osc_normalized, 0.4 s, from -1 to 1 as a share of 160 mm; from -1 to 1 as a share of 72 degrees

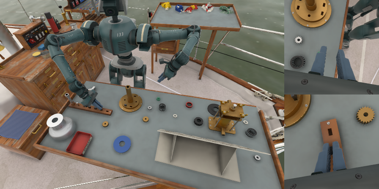R 509 6 942, 0 55 -84, 100 0 1, 7. L 289 370 1072, -1 -56 -83, -100 1 1, 22. Base. Camera 998 475 1724, -63 -21 -75, -26 96 -5

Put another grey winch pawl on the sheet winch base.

[-0.288, 0.209, 0.161, 0.000, 0.000, 0.000, 1.00, 0.000, 0.000, 0.000, 0.000, 0.000, 0.000, 0.60, 0.000, 0.000, 0.000]
